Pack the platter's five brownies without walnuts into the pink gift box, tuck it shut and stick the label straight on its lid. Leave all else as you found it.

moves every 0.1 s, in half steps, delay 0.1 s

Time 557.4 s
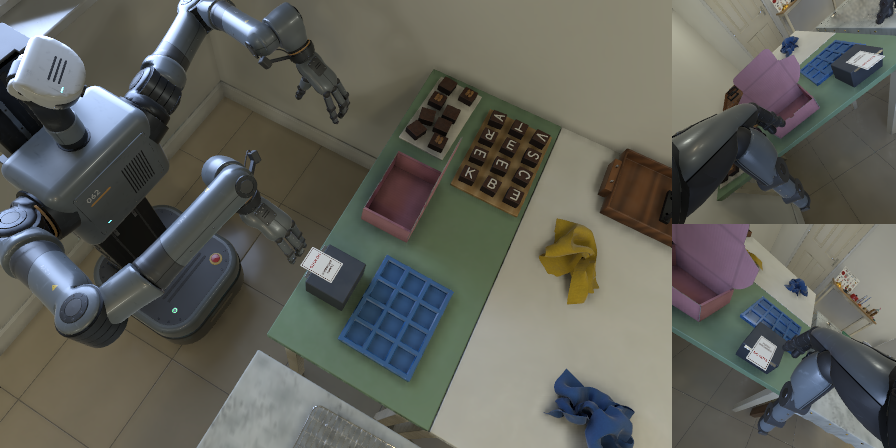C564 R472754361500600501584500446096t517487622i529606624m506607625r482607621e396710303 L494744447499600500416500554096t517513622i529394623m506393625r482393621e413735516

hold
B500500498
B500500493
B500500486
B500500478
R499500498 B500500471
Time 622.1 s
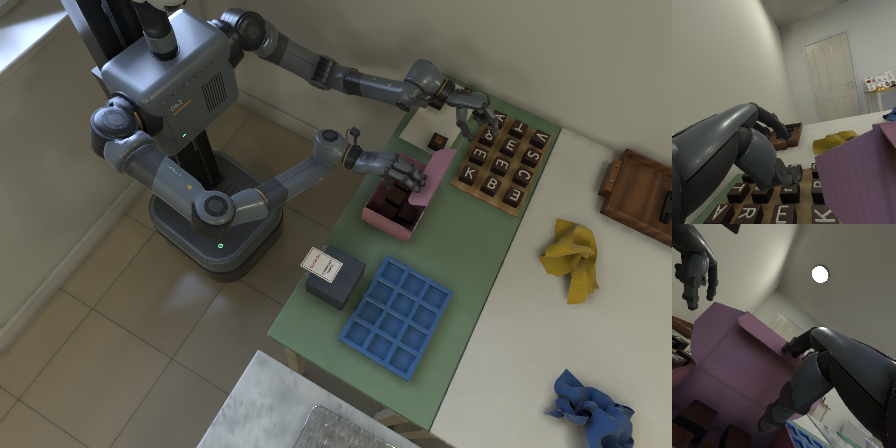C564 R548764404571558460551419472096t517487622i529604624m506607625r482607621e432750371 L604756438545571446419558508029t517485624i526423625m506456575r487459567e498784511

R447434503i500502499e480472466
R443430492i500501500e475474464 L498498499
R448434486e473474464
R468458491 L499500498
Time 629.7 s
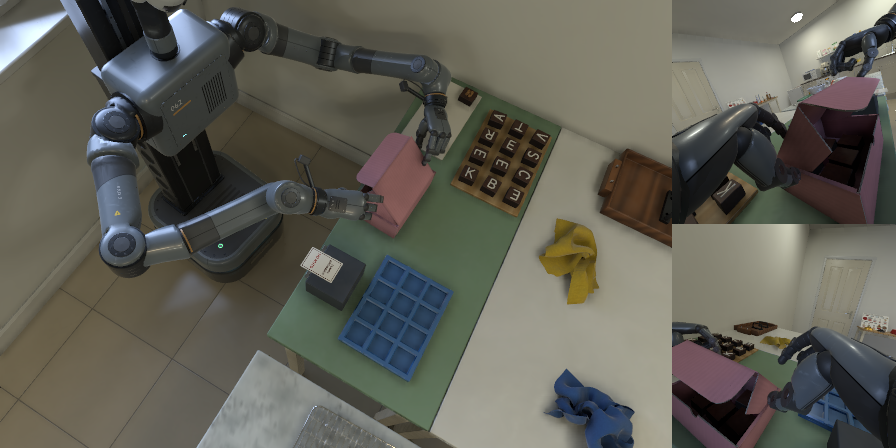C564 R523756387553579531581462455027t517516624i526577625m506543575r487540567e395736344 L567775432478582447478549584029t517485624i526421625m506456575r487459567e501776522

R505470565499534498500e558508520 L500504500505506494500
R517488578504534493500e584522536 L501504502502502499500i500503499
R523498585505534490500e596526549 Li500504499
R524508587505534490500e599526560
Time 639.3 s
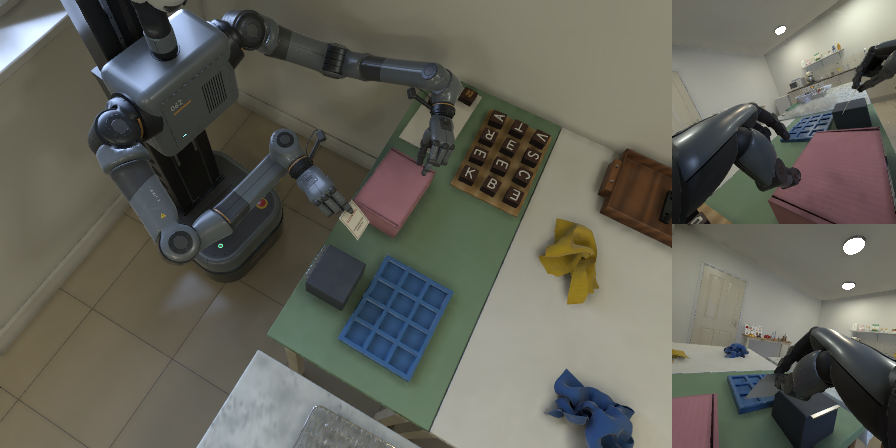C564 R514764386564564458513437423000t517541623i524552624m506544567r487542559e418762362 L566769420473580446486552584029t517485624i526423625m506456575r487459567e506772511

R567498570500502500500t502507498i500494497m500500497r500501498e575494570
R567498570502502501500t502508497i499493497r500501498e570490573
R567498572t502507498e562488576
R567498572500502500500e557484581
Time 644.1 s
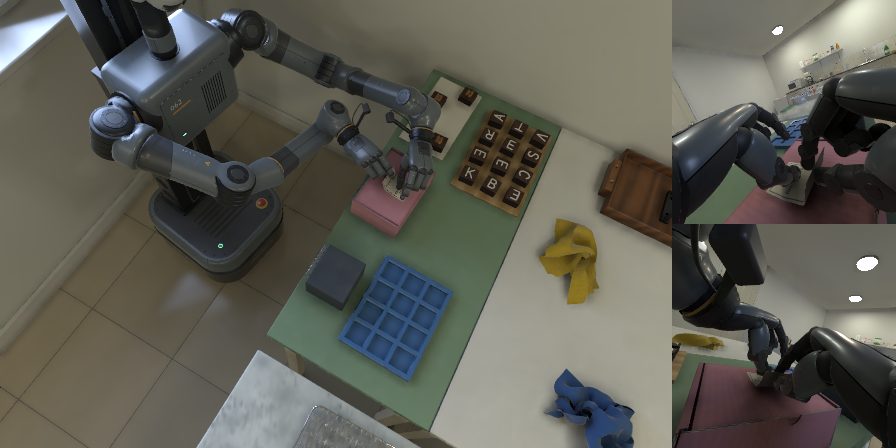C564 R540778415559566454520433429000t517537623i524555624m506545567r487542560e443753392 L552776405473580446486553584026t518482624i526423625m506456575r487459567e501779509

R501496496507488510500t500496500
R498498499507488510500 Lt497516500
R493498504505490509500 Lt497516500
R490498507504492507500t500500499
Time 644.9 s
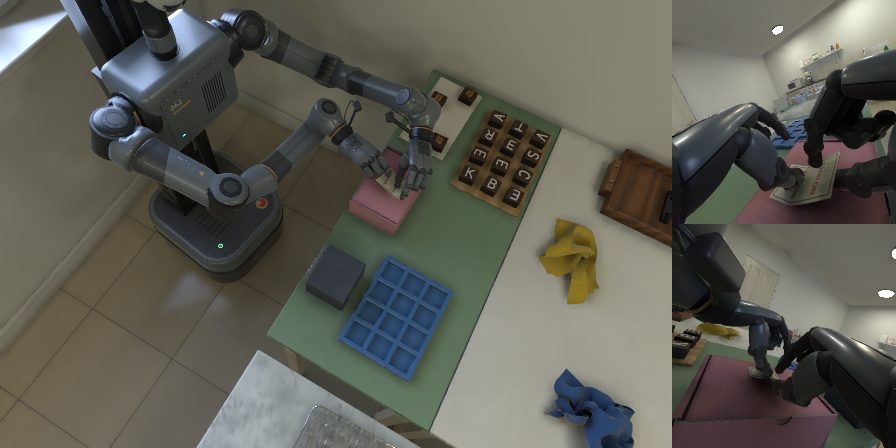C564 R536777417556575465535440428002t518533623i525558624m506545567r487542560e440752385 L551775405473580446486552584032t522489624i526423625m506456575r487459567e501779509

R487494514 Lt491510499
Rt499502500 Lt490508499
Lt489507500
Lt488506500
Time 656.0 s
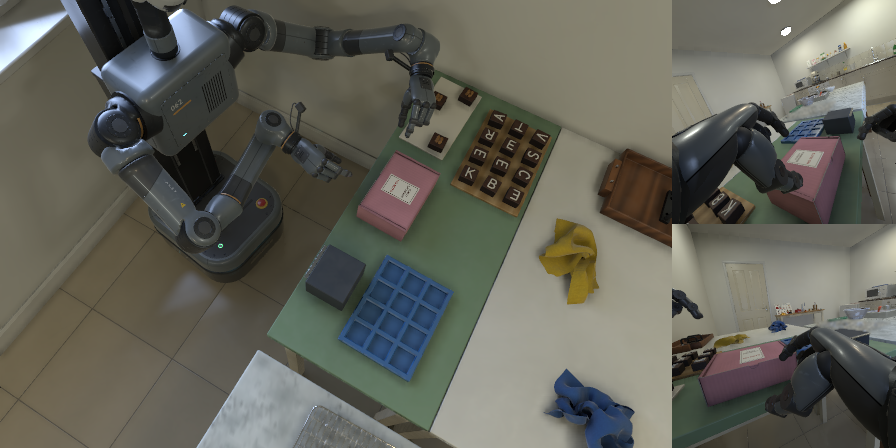C564 R509782423580560498525463410039t517509624i527584625m506544575r487540567e421768369 L553758442476580445481552583038t517491624i527416625m506456575r487459567e496776532

hold
hold
hold
hold
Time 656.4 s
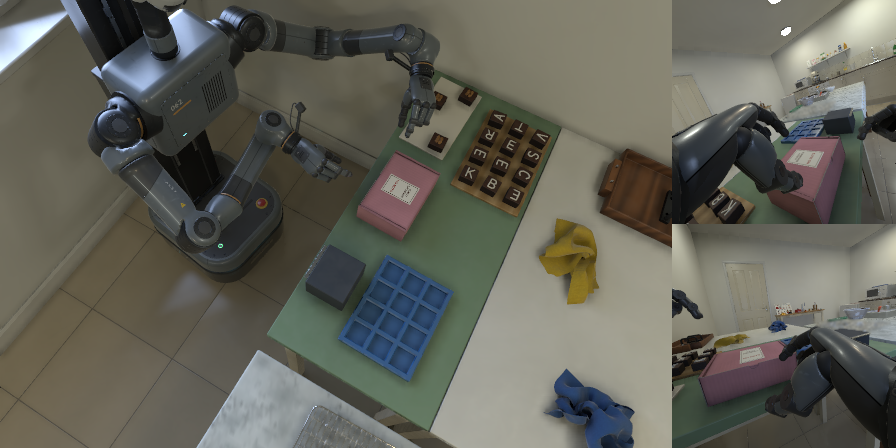C564 R509782423580560498525463410039t517509624i527584625m506544575r487540567e421768369 L553758442476580445481552583038t517491624i527416625m506456575r487459567e496776532

done
